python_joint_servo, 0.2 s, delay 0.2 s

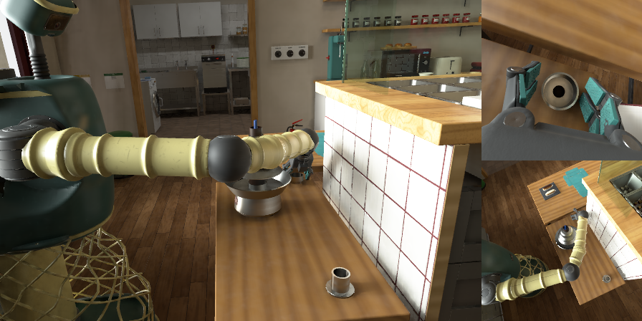R joints 88 16 82 71 117 52 -45, 880 183 33, 0 61 -80, 100 0 -1, 77. Torso joints 505. Camera 551 -1090 541, 7 94 -32, 99 -9 -4
arm.servo_j([1.538, 0.271, 1.426, 1.235, 2.049, 0.912, -0.791])
arm.gripper.move(0.077)
torso.move(0.505)

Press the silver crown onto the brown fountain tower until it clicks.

arm.servo_j([1.537, 0.270, 1.426, 1.235, 2.048, 0.911, -0.791])
arm.gripper.move(0.047)
